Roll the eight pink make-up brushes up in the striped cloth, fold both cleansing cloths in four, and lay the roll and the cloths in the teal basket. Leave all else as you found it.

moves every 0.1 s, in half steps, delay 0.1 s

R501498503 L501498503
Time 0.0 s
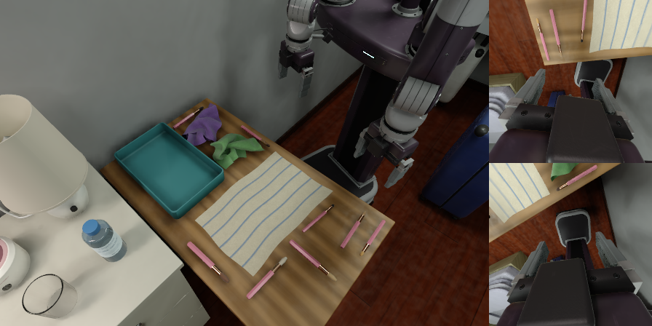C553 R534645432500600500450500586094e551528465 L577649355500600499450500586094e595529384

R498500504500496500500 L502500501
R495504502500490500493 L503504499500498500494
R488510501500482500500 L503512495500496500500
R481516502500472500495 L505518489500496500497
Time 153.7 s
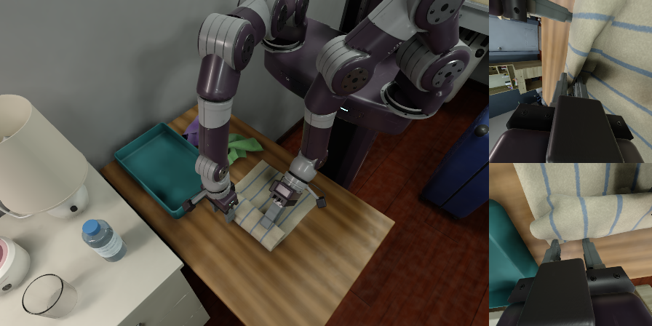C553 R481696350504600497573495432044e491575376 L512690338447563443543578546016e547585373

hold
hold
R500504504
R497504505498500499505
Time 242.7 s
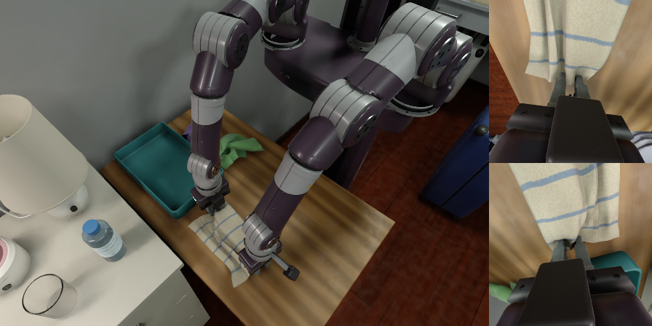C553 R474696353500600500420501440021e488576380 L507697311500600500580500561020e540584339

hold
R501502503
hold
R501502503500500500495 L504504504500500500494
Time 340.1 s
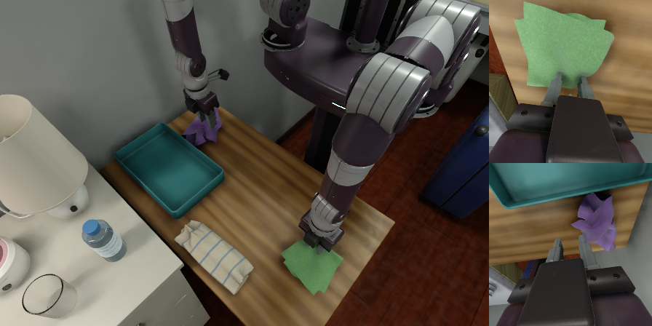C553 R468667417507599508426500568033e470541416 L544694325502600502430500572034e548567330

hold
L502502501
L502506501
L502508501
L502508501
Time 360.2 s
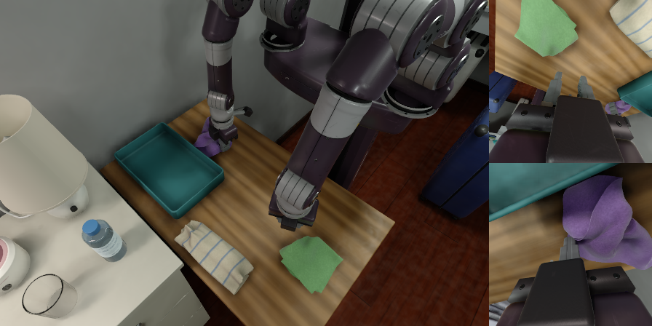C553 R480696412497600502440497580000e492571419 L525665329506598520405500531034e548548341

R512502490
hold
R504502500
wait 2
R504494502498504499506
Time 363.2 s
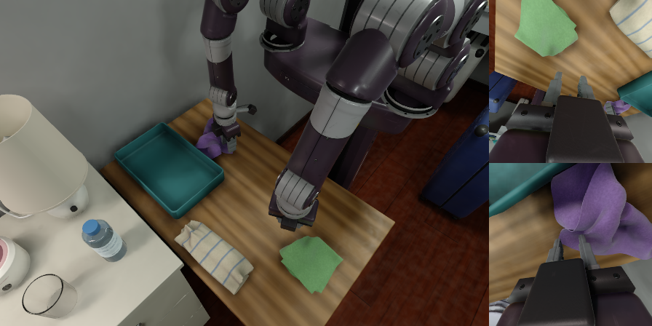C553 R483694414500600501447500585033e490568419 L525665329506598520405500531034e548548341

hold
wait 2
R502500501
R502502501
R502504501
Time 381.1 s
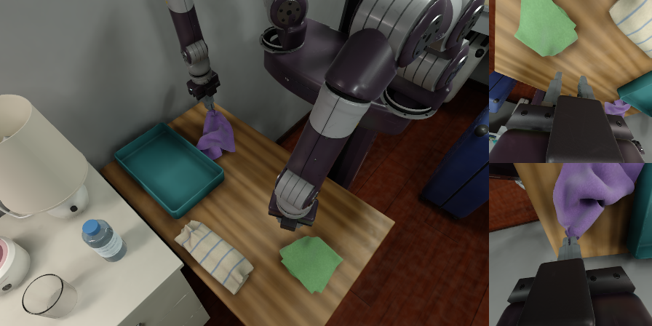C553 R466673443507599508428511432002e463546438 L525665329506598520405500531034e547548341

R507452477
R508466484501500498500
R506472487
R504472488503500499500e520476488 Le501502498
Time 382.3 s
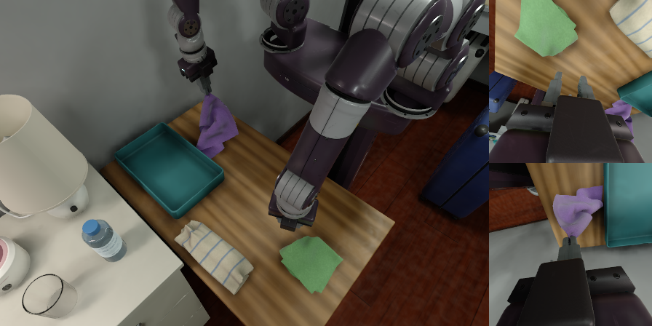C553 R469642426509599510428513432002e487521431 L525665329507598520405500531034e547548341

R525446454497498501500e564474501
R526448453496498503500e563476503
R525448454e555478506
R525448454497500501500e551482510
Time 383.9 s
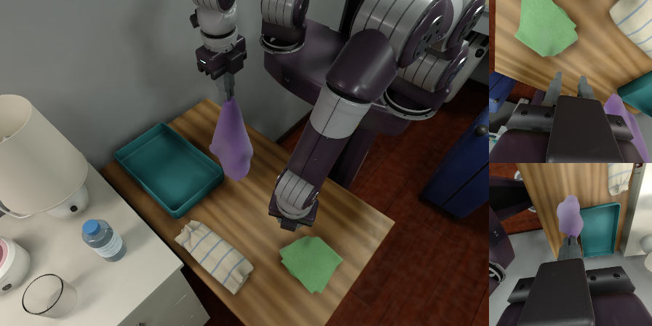C553 R489611379502600502431503428002e514513427 L525665329506598520405500531034e548548341

R525500432497498501500
R525500432496498503500
R523498436496498503500
R519498449
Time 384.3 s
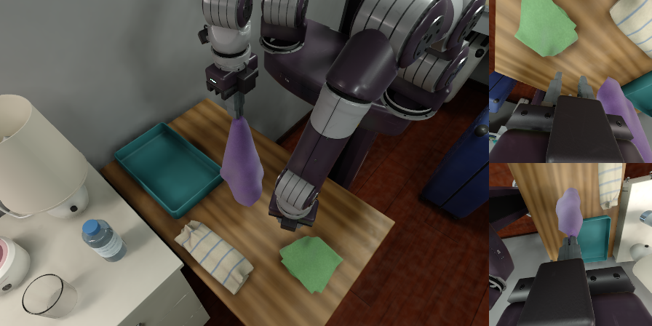C553 R495611364501600501432501426002e514516418 L525665329506598520405500531034e548548341

R514500464497500501500
R506500483
hold
hold
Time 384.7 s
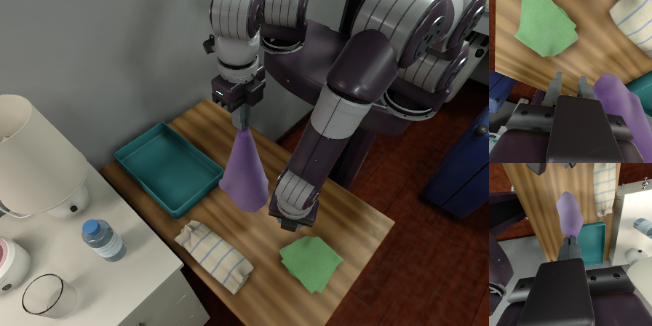C553 R496611359501600500432500426002e514518415 L525665329506598520405500531034e548548341

hold
hold
hold
hold
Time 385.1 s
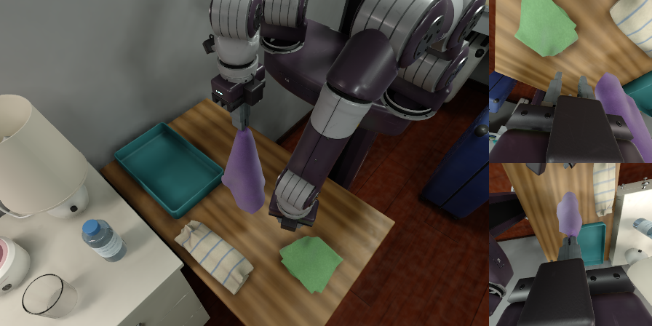C553 R496611359500600500432500426002e514518415 L525665329506598520405500531034e548548341

R501498503
R500498504
hold
hold
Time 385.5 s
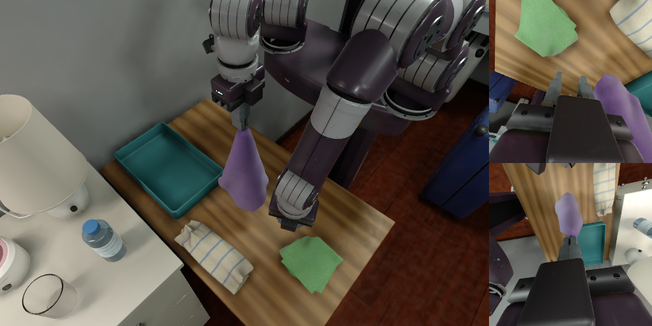C553 R496611360500600500432500426002e514518415 L525665329506598520405500531034e548548341

hold
hold
hold
hold
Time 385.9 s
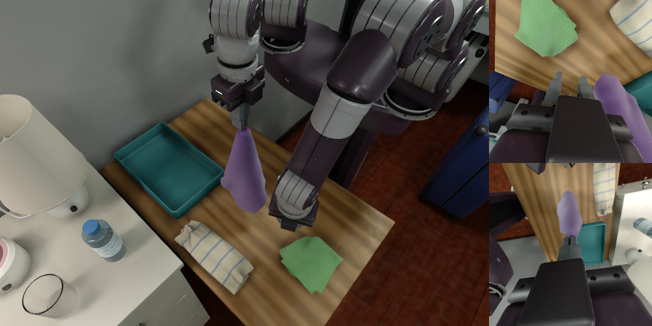C553 R496611360500600500432500426002e514518415 L525665329506598520405500531034e548548341

hold
hold
hold
hold
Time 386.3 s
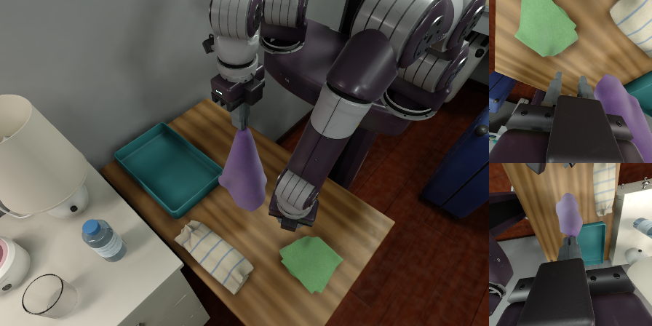C553 R496611360500600500432500426002e514518415 L525665329506598520405500531034e548548341

hold
hold
hold
hold
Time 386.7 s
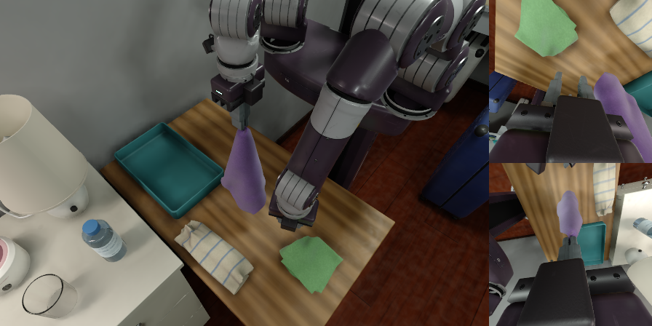C553 R496611360500600500432500426002e514518415 L525665329506598520405500531034e548548341

hold
hold
hold
hold
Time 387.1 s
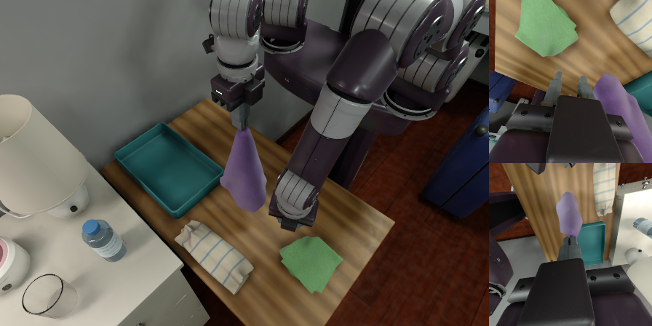C553 R496611360500600500432500426002e514518415 L525665329506598520405500531034e548548341

hold
hold
hold
hold
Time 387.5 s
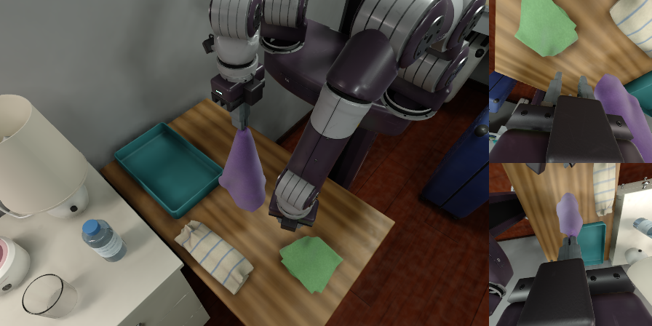C553 R496611360500600500432500426002e514518415 L525665329506598520405500531034e548548341

hold
hold
hold
hold
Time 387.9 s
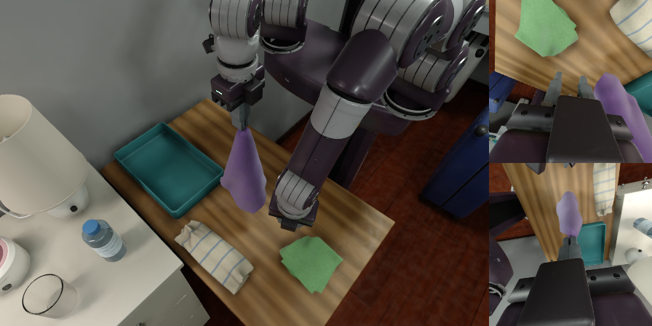C553 R496611360500600500432500426002e514518415 L525665329506598520405500531034e548548341

hold
R501498503500506500500 L499498502502496501500
R500498500500514500500 L498498504503494499497
R500498500500522500500 L496500504505490498500
R497498501500530500500 L495500506507486499500
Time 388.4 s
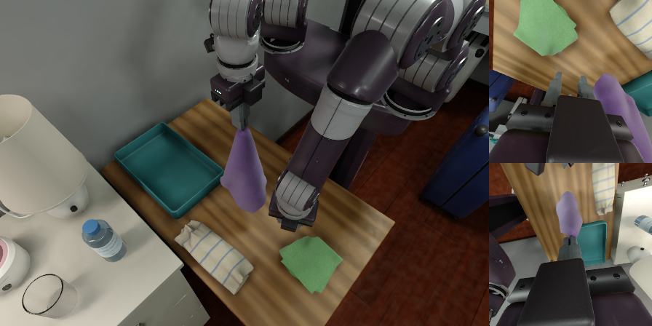C553 R496611359500600500425501433002e514518415 L525665329506597522404500527031e547549341

R497498501499534502500 L495500506507484499500
R499498502499536502500 L493498505507486499500
R500498500500536500500 L493498505509486500500
R498498499500536500500 L495500506509484500500
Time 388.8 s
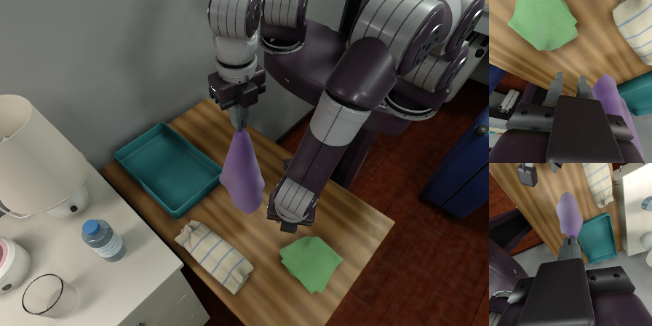C553 R495611359500600500412500452002e514518415 L523665330504596528401499517031e547550339

R497498501500536500500 L495500506507484499500
R497498501500536500500 L493498505507484499497
R497498501500536500500 L493498505507486499497
R498498499499534502500 L492500507509486500500
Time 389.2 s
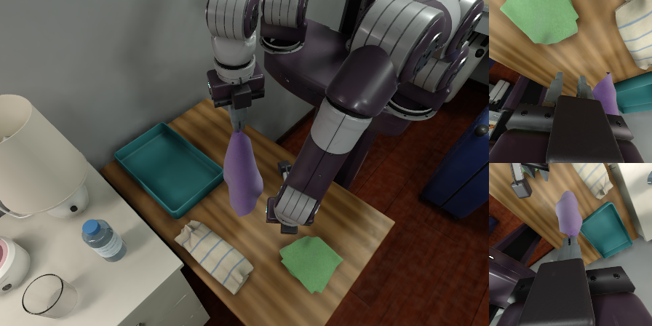C553 R495611359500600500403500478002e514518414 L522665331501594534400499505028e547552337

R500498500499534502500 L493500505509484500500
R500498500500536500500 L493498505508484502500
R497498501500536500500 L493498505506484501500
R497498501500534500500 L493500505506484501500
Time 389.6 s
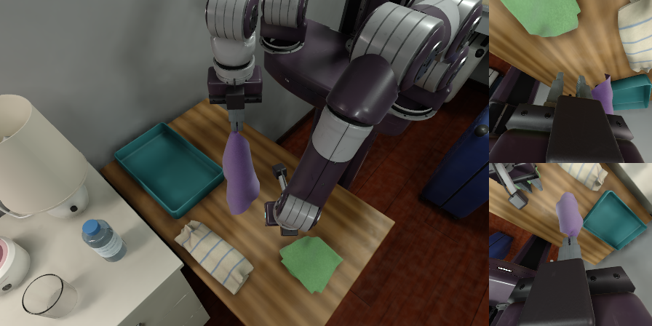C553 R494611358500600500400500504002e513518414 L520665332497592539400499494028e548553336

R497498501500534500500 L493500505508486502500
R497498501500536500500 L495498506508486502500
R498498499499536502500 L493498505508484502500
R500498500499536502500 L493498505508484502500
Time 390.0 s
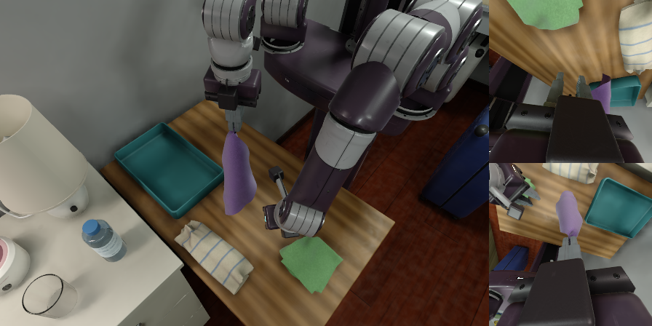C553 R493611358500600500406500533002e513518414 L518665333491589544402499481028e548555334

R499498502500534500500 L493500505508486502500
R497498501498534499500 L493500505508486502500
R497500501498536499500 L493498505507484504500
R497498501500536500500 L493498505507484504500
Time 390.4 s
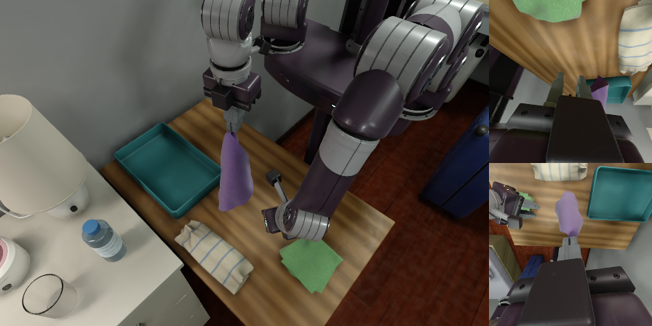C553 R493611357500600500418500557002e513518413 L516666333484586548405499470028e549556333

R500498500499534502500 L495498506507484504500
R500498500499534502500 L495500506508484502500
R497498501500536500500 L493500505507486504500
R497498501500536500500 L493500505507486504500
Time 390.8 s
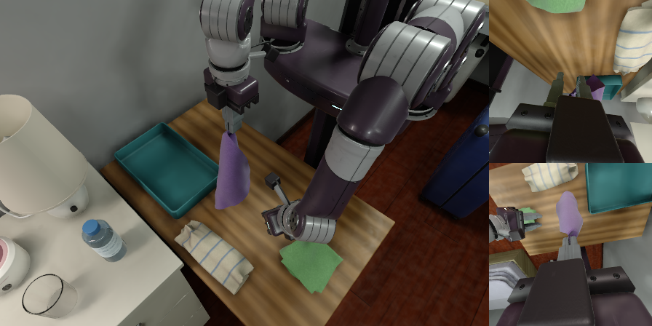C553 R492611357500600500433500574002e513519413 L515666334478583551408500460028e550557331

R497500501500536500500 L493498505507484504500
R497498501500534500500 L493498505506484505500
R497498501500534500500 L493498505506484505500
R499498502499536502500 L494500508506484505500
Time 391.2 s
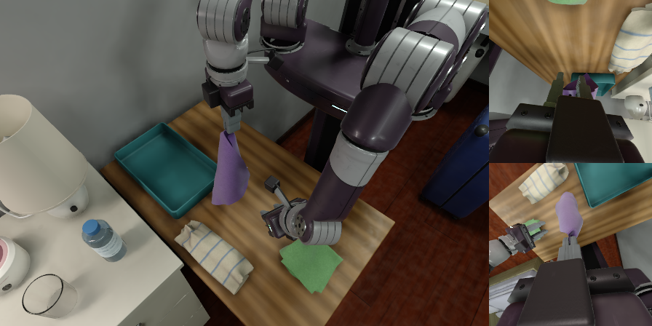C553 R491611357500600500455500589002e512519412 L513666335469580552414499450028e552558330

R499498502499536502500 L494500508506484505500
R497498501500536500500 L493498505507486504500
R498498499500536500500 L494498504507486504500
R498500499500534500500 L493500505506484505500
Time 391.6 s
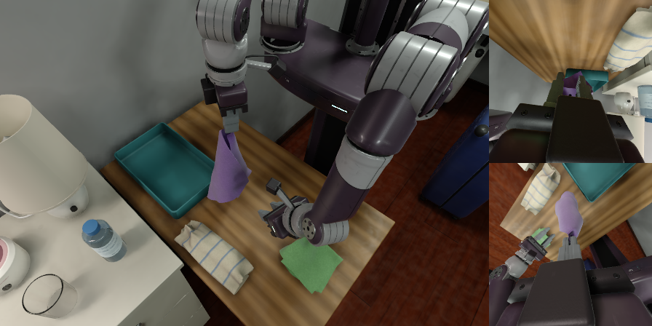C553 R491611356500600501481499598002e512519412 L512666336461576552420500440028e553559329

R497498501500534500500 L493498505506484505500
R497498501499536502500 L495498506506486505500
R497500501499536502500 L494498508505484507500
R497502501498534499500 L492498507505484507500
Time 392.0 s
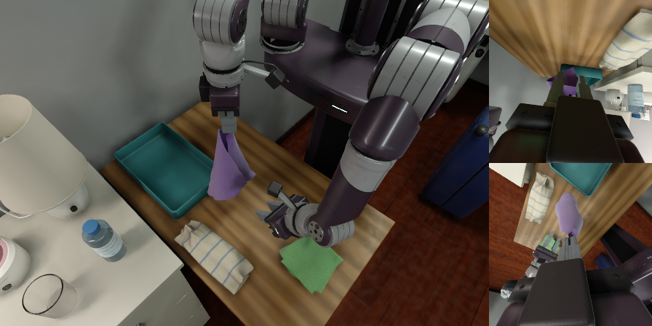C553 R490611356500600501507499600002e512520412 L510666337452572550427500431028e554560329

R497502501498534499500 L493500505506484505500
R497502501500536500500 L493500505505484507500
R499502502500536500500 L493498505504486506500
R499502502499536502500 L494498504504486506500
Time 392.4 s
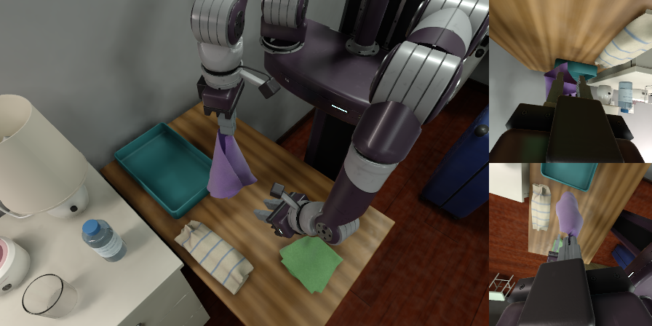C553 R489612356500600500533500594002e511520411 L509667338443567547436500423028e555562329

R497502501499536502500 L493500505505484507500
R498504499500534500500 L493500505505484507500
R498504499500534500500 L495498506504484506500
R497504501500536500500 L493498505504484506500
